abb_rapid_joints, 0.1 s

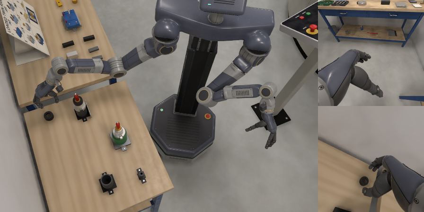R joints 75 56 -15 60 20 -78 6, 370 -747 998, 14 9 -99, 47 -89 -1, 60, tips 15 9 124, 23 84 126, 6 84 125, -10 40 66, -22 39 60. L joints -43 51 75 134 -29 -99 5, 425 286 1053, 40 -38 -83, -56 -82 10, 96, tips 15 12 123, 21 -106 124, 4 -106 125, -13 -107 122, -28 -104 102. Torso joints 623. Base. Camera 1043 -180 2366, -48 -1 -88, -13 99 6
T_ROB_R: MoveAbsJ [74.5,56.1,-14.6,59.9,20.0,-77.5,5.6], vmax, fine, tool0;
T_ROB_R: g_MoveTo 60.0;
T_ROB_R: Set_thumb [14.9,9.3,124.3];
T_ROB_R: Set_index [23.3,84.1,125.6];
T_ROB_R: Set_middle [6.1,84.4,125.1];
T_ROB_R: Set_ring [-10.0,40.3,66.4];
T_ROB_R: Set_little [-21.6,38.9,59.9];
T_ROB_L: MoveAbsJ [-42.5,50.8,75.4,133.7,-28.8,-99.3,5.4], vmax, fine, tool0;
T_ROB_L: g_MoveTo 96.0;
T_ROB_L: Set_thumb [15.0,12.0,123.1];
T_ROB_L: Set_index [21.1,-105.6,124.2];
T_ROB_L: Set_middle [4.0,-106.2,125.3];
T_ROB_L: Set_ring [-12.6,-106.9,121.5];
T_ROB_L: Set_little [-28.2,-104.4,102.2];
Set_torso [623.1];
Set_base [0.0,0.0,0.0];

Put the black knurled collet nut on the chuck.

T_ROB_R: MoveAbsJ [74.3,58.8,-15.8,46.5,21.8,-67.4,-5.8], vmax, fine, tool0;
T_ROB_R: g_MoveTo 60.3;
T_ROB_R: Set_thumb [14.9,9.1,124.3];
T_ROB_R: Set_index [23.4,84.0,125.6];
T_ROB_R: Set_ring [-10.0,40.3,66.6];
T_ROB_R: Set_little [-21.4,38.9,60.0];
